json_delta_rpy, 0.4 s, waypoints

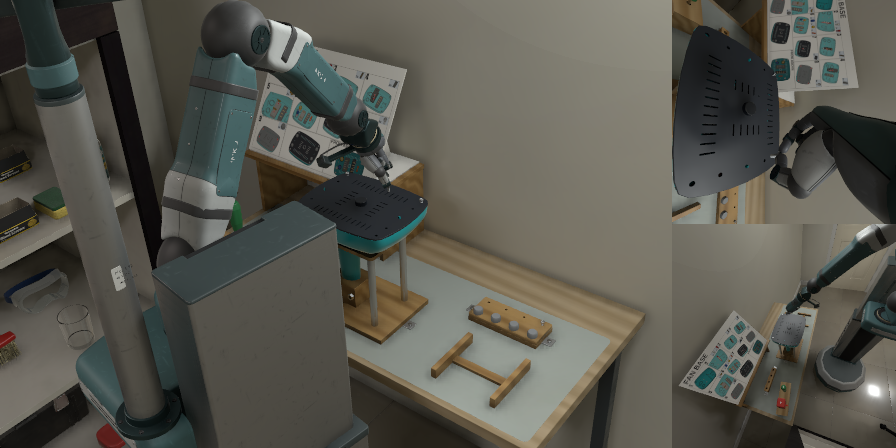R 195 -525 354, -35 -26 -90, 75 -66 -10, 0, tips 17 34 107, 20 53 109, 7 45 63. Base. Camera -866 448 1194, 66 -52 -54, -65 -76 -7

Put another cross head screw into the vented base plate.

{"arm": {"position": {"x": 138.1, "y": 92.9, "z": -29.4}, "rotation": {"roll": 0.0, "pitch": -0.2, "yaw": 17.8}, "thumb": {"thumb_x": 1.6, "thumb_y": 6.8, "thumb_z": -3.2}, "index": {"index_x": 1.0, "index_y": -7.0, "index_z": -5.0}, "middle": {"middle_x": 0.0, "middle_y": 0.1, "middle_z": 0.0}}}
